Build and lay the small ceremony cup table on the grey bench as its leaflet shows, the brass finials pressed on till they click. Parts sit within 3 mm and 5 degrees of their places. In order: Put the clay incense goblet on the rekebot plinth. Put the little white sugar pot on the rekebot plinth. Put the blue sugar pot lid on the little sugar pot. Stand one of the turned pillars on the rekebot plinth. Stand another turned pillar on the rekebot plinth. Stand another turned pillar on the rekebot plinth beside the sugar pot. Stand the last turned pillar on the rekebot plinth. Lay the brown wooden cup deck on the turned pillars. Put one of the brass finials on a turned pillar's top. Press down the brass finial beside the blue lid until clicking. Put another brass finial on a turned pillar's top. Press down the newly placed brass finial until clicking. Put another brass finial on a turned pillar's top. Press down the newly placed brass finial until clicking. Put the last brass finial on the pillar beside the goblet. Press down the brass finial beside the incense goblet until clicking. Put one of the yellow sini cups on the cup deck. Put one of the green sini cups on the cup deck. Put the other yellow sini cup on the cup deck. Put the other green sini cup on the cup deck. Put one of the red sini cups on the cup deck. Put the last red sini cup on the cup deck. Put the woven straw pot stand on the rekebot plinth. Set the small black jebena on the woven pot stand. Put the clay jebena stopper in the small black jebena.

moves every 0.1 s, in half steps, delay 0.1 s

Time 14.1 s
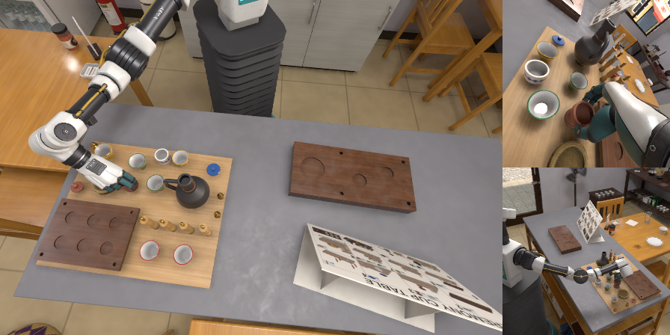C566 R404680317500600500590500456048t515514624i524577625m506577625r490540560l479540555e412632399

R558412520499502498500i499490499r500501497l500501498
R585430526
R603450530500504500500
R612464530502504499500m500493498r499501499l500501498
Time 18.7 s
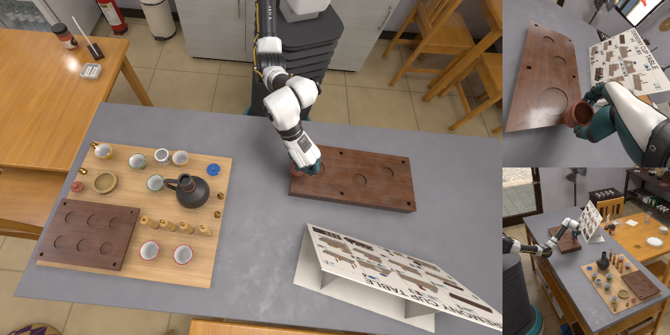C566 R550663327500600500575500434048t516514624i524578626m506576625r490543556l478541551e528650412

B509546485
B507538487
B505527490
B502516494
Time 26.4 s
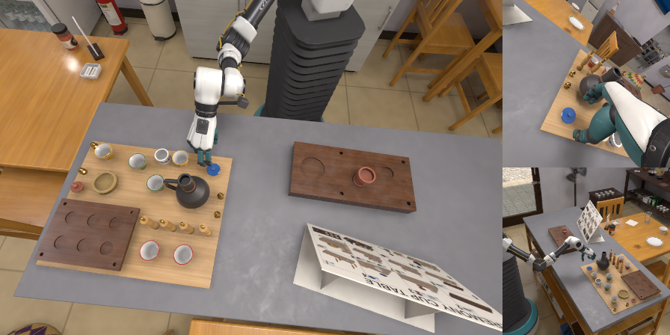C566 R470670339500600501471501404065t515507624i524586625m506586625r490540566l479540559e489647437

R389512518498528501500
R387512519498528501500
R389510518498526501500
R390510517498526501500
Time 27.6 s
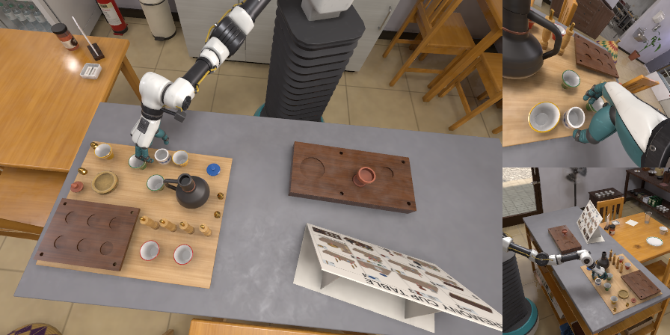C566 R428679344500600500441500419065t515507624i524586625m506586625r490540566l479540559e488636430

hold
R507494505
hold
R505494506
hold
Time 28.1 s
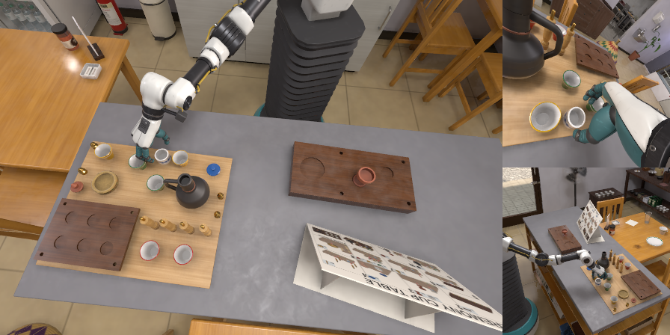C566 R428679344500600500442500419065t515507624i524586625m506586625r490540566l479540559e488637430

hold
hold
R502510506t500504500i500498500m500498500
R502526506t500509500i500496500m500496500r500500499l500500499
R505538506t500504500i500498500m500498500r499500500l500499500
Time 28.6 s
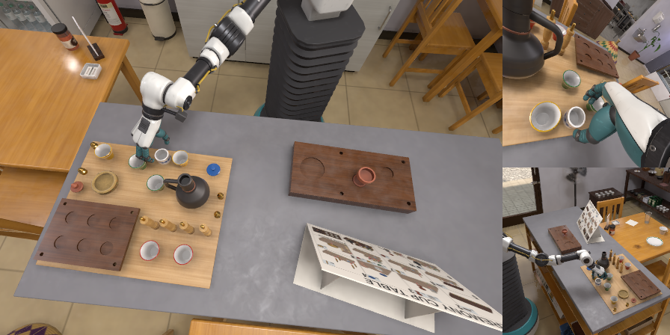C566 R428680344500600500441500419062t515509624i524585625m506585625r490540566l479540559e488637430

R504538505t500499500r500500501
R504532505i500501500r500500501l500500501
R504522505
R504510505
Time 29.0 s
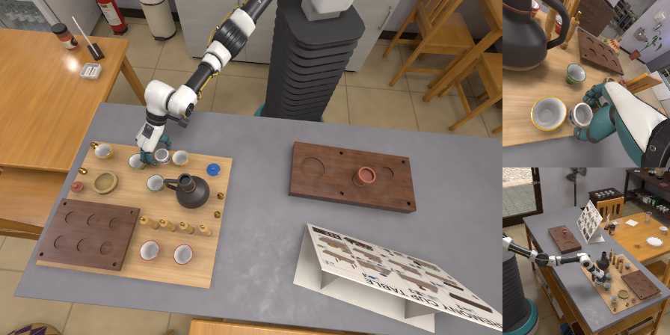C566 R428688344500600500442501419059t515510624i524584625m506584625r490540566l479539559e490638429

hold
hold
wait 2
Rt500505500i500495500m500495500
hold
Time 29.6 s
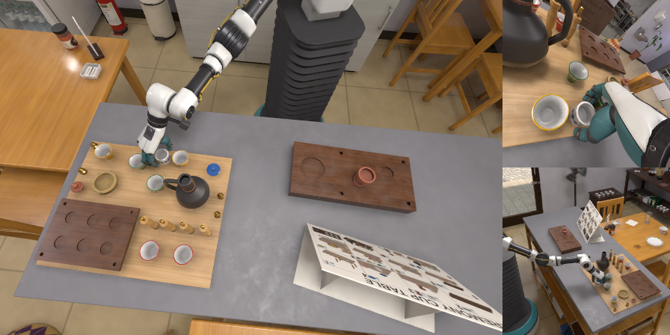C566 R428689344500600500442500419058t515511624i524583625m506583625r490540566l479539560e491638429

Rt500505500i500495500m500495500
Rt500504500i500495500m500495500
Rt500504500i500495500m500495500
Rt500504500i500495500m501495500
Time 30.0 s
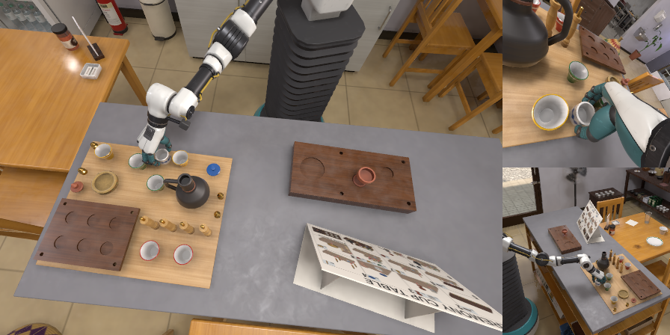C566 R428689344500600500442500419046t515516624i524576625m506576625r490540566l479539560e491638429

Rt500500499i500499500m501499500
Rt500507499i499498500m500497499r500500499l500500499
Rt501514498i499495499m499494498r500500497l500500497
Rt501518498i499492499m499492498l501500497
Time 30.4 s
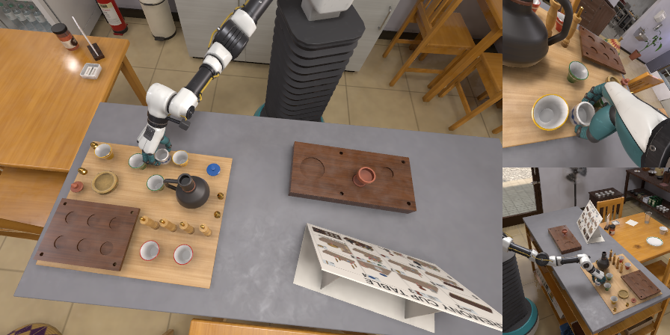C566 R428689344500600500442500419044t515517624i523575625m506575625r490540565l478539558e491638429

Rr500500497
Rt501518497i499490499m500491498r500500497l501501498
R504490505l501500498
R505474503r500500497l500500498
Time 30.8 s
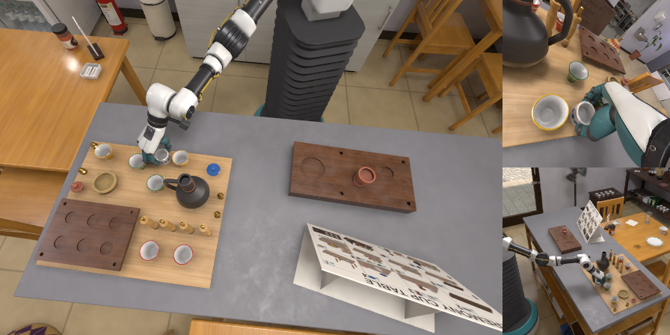C566 R428689344500600500442500419042t515518624i523575626m506575625r490540561l479540555e491638429

R507454505r500500497l500500498
R514438504
R524434501500498500500r500501497l500501498
R545436495500494500500
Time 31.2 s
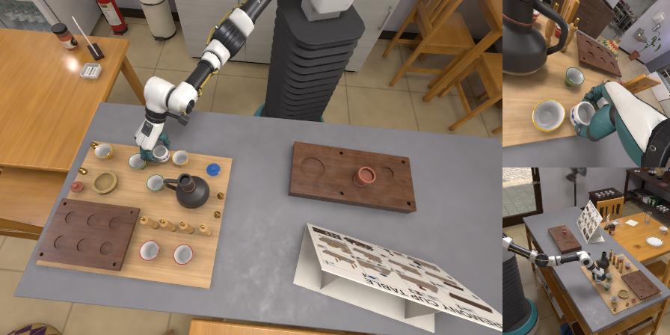C566 R431678343500600500442500418042t515518624i523575626m506575625r490540558l479540553e488639431

R565442489500490500500
R587452481500488500500r499501499l500501499
R601460475499488498500
R610466473499486498500
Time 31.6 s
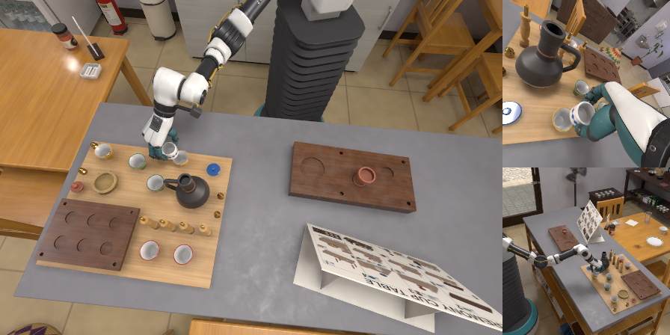C566 R448670339500600500448500414042t515518624i523575626m506575625r490541557l478541551e489642433

R608470475500486500500r500502499
R611474475500486500500
R611478472500486500500
R611484472500484500500
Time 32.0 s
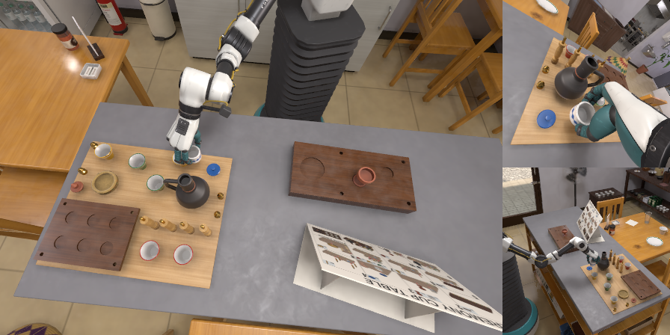C566 R469666333499600500457499410042t515518624i523575626m506575625r490543556l478542551e496647429

R611490472502484499500
R611494472502484499500
R611498472500486500500
R608500475499486498500
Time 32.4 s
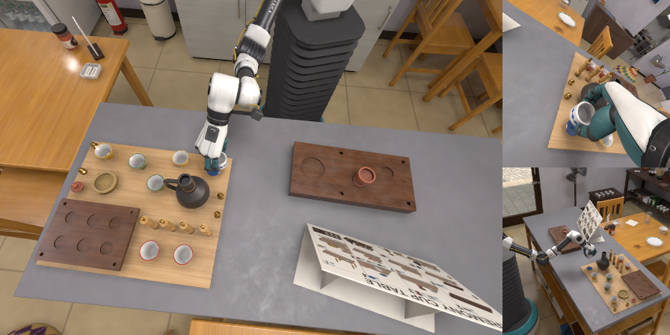C566 R488666328500600500465500406042t515518624i523575626m506575625r490543556l478542551e510650423

R599502477500488500500
R576504483500490500500
R551510490500494500500
R523508497
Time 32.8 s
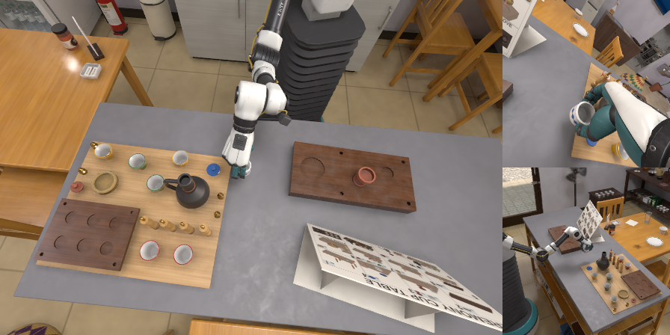C566 R503668324500600500472500404042t515518624i523575626m506575625r490543556l478542551e520652420

hold
hold
hold
hold
hold
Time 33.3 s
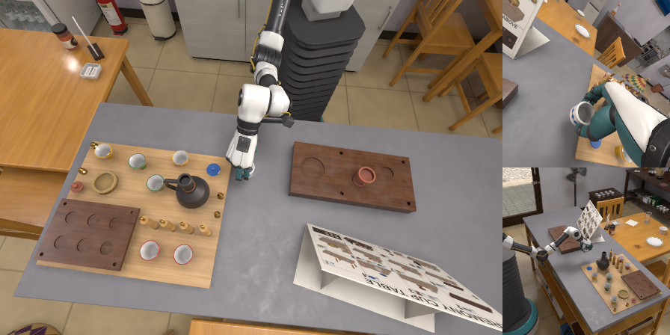C566 R504669323500600500472500404042t515518624i523575626m506575625r490543556l478542551e521652420

hold
R500496503
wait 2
R501496502
hold
B500501501
B497508510
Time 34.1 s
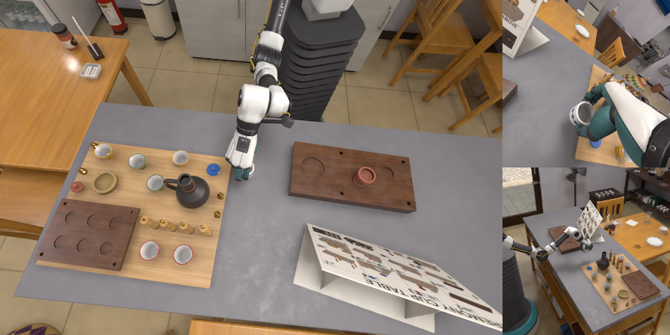C566 R504669323500600500472500404042t515518624i523575626m506575625r490543556l478542551e521652420

B491520527
B485532543
B482539551
B484538548
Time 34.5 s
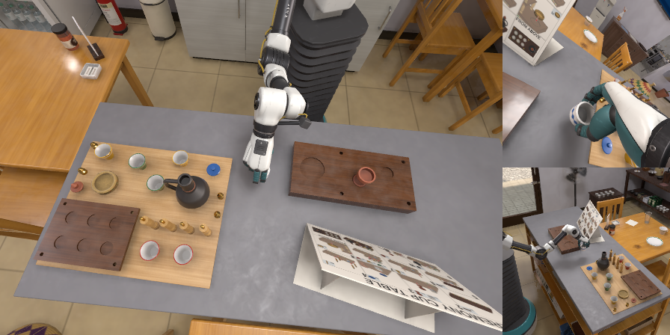C566 R527669323500600500481500402042t515518624i523575626m506575625r490543556l478542551e540652422

Rt500517497i500491498 B488529537
B494515520
hold
hold
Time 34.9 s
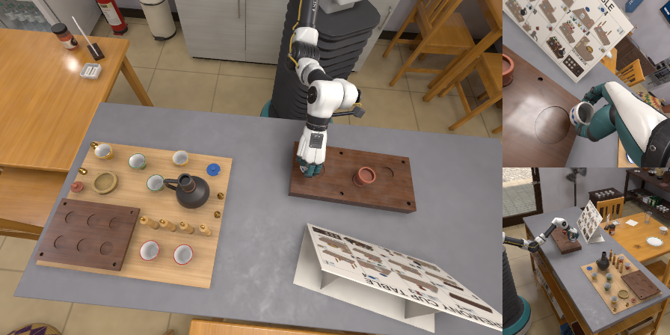C566 R554668327499600500489500401042t514518624i524575625m506575625r490543556l478542551e552651423

hold
hold
hold
hold
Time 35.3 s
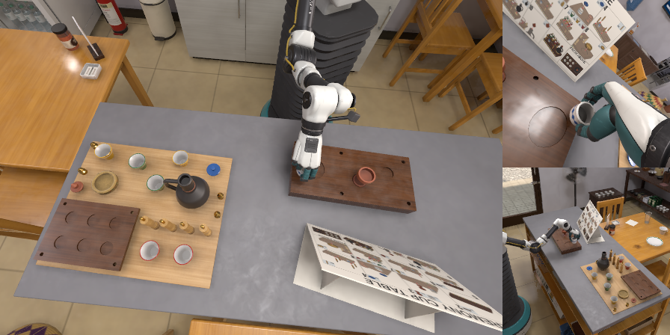C566 R553669325500600500489500401042t514518624i524574625m506575625r490543556l478542551e552652423

hold
hold
Rt502518497
hold
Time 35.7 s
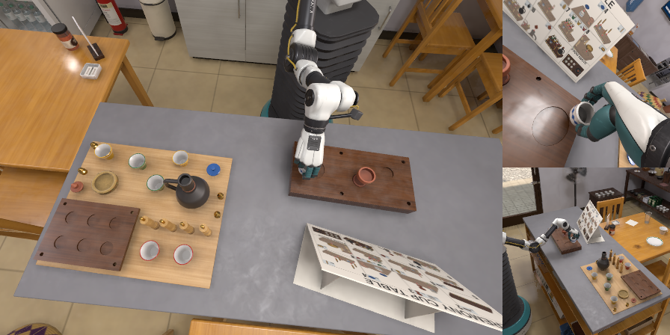C566 R552669326500600500489500401042t514518624i524574625m506575625r490543556l478542551e552652423

R504494505
R519492505500498500500
R542488505500494500500
R571482505500490500500
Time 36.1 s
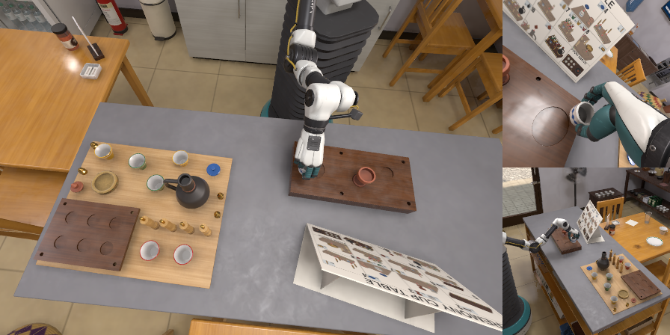C566 R554668326500600500490500400042t514518624i524575625m506575625r490543556l478542551e554652423

R596478507500488500500
R610476509500486500500
R614474508500486500500
R614476508500484500500t503518497i498491498
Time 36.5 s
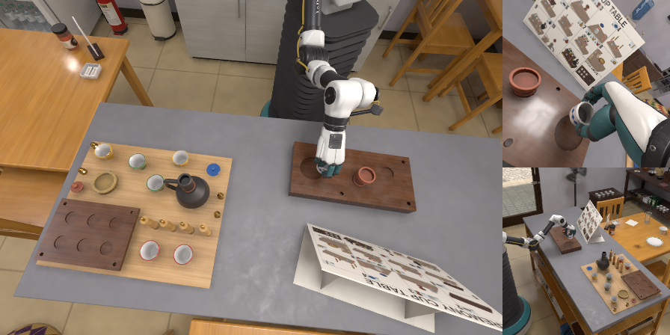C566 R573665326500600500499500400042t514518624i524575625m506575625r490543556l478542551e567651422

R614478508500484500500
R614484508500484500500
R616486507500484500500
R616488507498484501500
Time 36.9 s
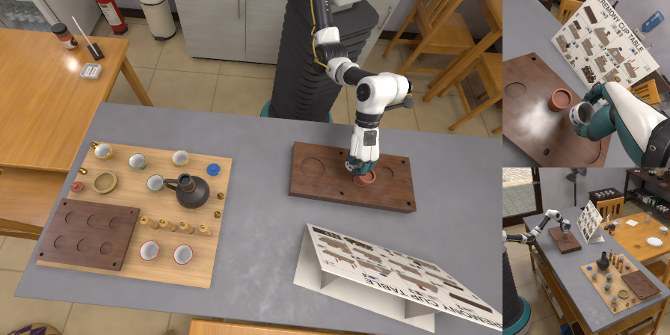C566 R595662327500600501509501400042t516517625i523575625m506575625r490543556l478542551e582646423

R614492508497486500500
R613502509499486498500
R612512508499486498500
R593538507500488500500t500518497
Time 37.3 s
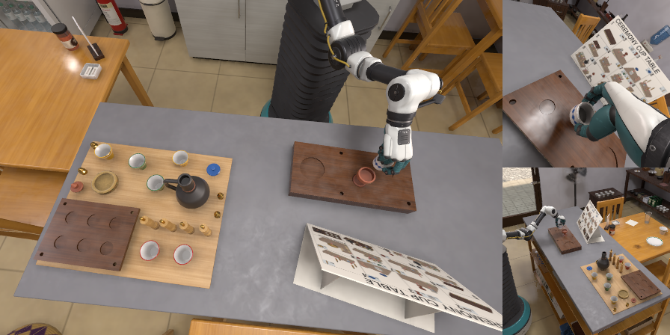C566 R617662328500600500519500402042t516518625i523574625m506575625r490543556l478542551e595641424

R566564506500490500500
R535570505
R514558504
R503532503
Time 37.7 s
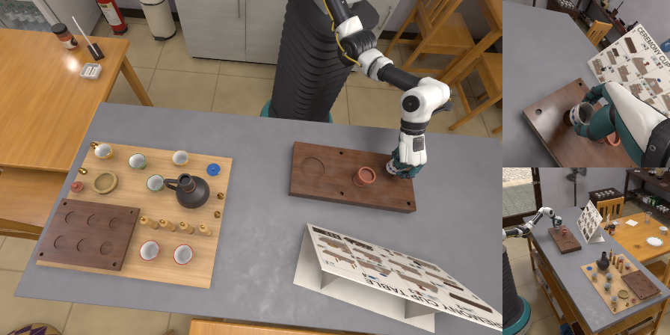C566 R629674329500600501525501403042t516518625i523574625m506575625r490543556l478542551e598641426

R501512504
hold
hold
R501504502t499518497i500492499
